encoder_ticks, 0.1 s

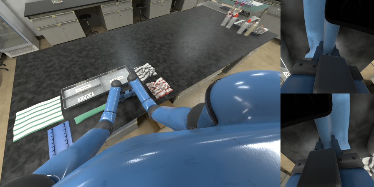R joints -9 21 76 0 -98 -88, 561 -138 802, 0 0 -100, 99 12 0, 28. L joints -26 27 67 0 -95 -57, 545 -11 802, -1 0 -100, -99 -12 1, 29. Torso joints 680. Base. Head -21 59. Camera 94 -25 1590, 48 -19 -86, -36 -93 0
1944,2291,2917,2048,938,1050,28,1754,2356,2814,2050,971,1397,29,680,0,0,2048,1806,2719

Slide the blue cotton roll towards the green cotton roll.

1944,2292,2923,2048,929,1049,24,1755,2357,2822,2050,963,1397,24,680,0,0,2048,1806,2719
